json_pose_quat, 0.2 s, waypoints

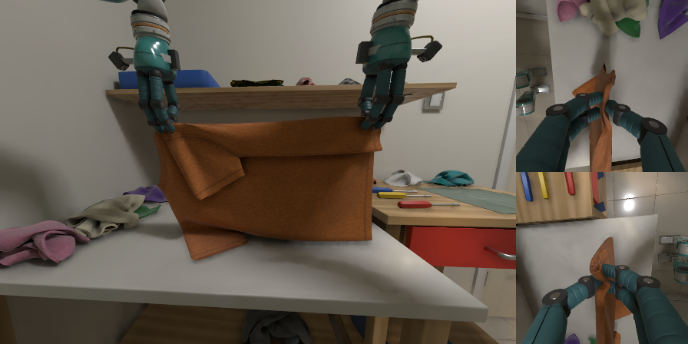R 543 -225 1024, 19 0 -98, -98 7 -19, 0, tips 0 -6 145, 12 6 145, -12 6 146. L 561 192 1019, 17 0 -99, 98 -5 17, 1, tips 0 12 145, 12 -6 147, -12 -7 146. Base. Head 0 9. Camera 189 0 975, 99 0 -15, 0 -100 0
{"right": {"position": [0.543, -0.225, 1.024], "rotation": [0.069, -0.681, 0.727, -0.064], "gripper": 0.000, "thumb": [0.000, -0.006, 0.145], "index": [0.012, 0.006, 0.145], "middle": [-0.012, 0.006, 0.146]}, "left": {"position": [0.561, 0.192, 1.019], "rotation": [0.060, 0.722, 0.687, 0.061], "gripper": 0.001, "thumb": [0.000, 0.012, 0.145], "index": [0.012, -0.006, 0.147], "middle": [-0.012, -0.007, 0.146]}, "base": [0.000, 0.000, 0.000], "head": [0.000, 0.150]}

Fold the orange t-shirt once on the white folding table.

{"right": {"position": [0.565, -0.225, 0.999], "rotation": [0.059, -0.681, 0.727, -0.055], "thumb": [0.000, 0.025, 0.123], "index": [0.012, -0.017, 0.132], "middle": [-0.012, -0.019, 0.131]}, "left": {"position": [0.584, 0.192, 0.994], "rotation": [0.054, 0.722, 0.688, 0.054], "gripper": 0.000, "thumb": [0.000, -0.021, 0.124], "index": [0.012, 0.022, 0.130], "middle": [-0.012, 0.018, 0.131]}, "base": [0.001, 0.000, 0.000]}
